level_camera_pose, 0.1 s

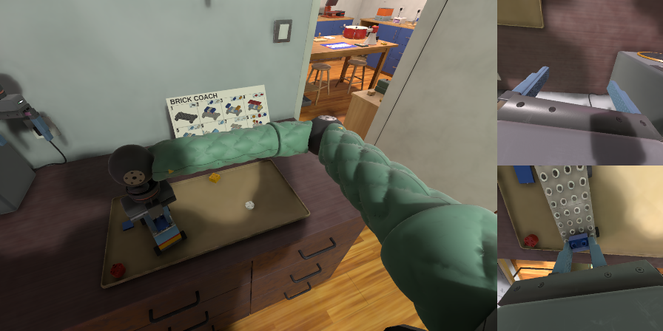R -241 499 326, 0 100 0, 78 0 63, 30. L -652 346 506, 0 100 0, -98 0 -21, 110. Camera 608, 0 66 75, 100 -1 0
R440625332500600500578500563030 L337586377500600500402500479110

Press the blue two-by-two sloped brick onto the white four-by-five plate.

R440627332500600500578500563000 L337587377500600500402500479110
